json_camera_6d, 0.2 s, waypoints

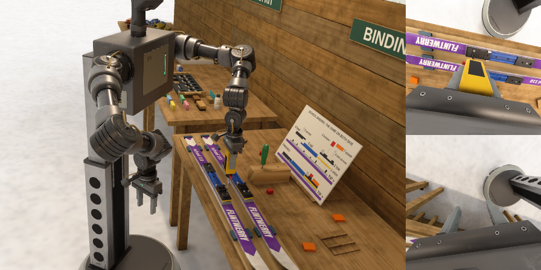R -207 263 1440, -8 90 44, -77 -33 54, 58. L 112 115 1609, -7 89 44, -24 -44 86, 42. Base. Camera 1836, 8 -90 -44
{"right": {"position": [-0.207, 0.263, 1.440], "rotation": [-0.632, 0.294, -0.717, -0.771, -0.331, 0.544], "gripper": 0.058}, "left": {"position": [0.112, 0.115, 1.609], "rotation": [-0.969, 0.043, -0.244, -0.238, -0.444, 0.864], "gripper": 0.042}, "base": [0.000, 0.000, 0.000]}

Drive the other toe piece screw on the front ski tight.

{"right": {"position": [-0.205, 0.264, 1.440], "rotation": [-0.632, 0.293, -0.717, -0.771, -0.334, 0.543], "gripper": 0.058}, "left": {"position": [0.114, 0.116, 1.607], "rotation": [-0.969, 0.042, -0.242, -0.236, -0.445, 0.864], "gripper": 0.032}, "base": [0.000, 0.000, -0.001]}
